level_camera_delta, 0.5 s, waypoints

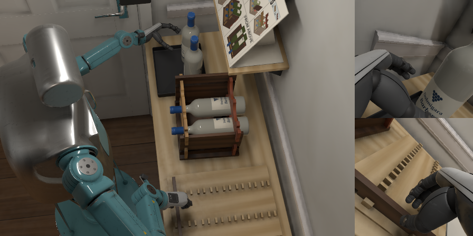R -2 1597 472, 2 100 0, 99 -2 12, 23, tips 15 28 125, 24 66 126, 6 66 126. L -17 1550 1190, 88 41 -25, -28 0 -96, 87, tips 15 4 124, 21 -98 126, 4 -98 125. Base. Camera 1671, 0 89 46, 100 0 0

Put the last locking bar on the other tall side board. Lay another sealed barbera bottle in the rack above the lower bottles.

R500514500500500500498t500503500i500499500m500498500 L510500497500500500501t500500500i500499500m500501500 B500500500
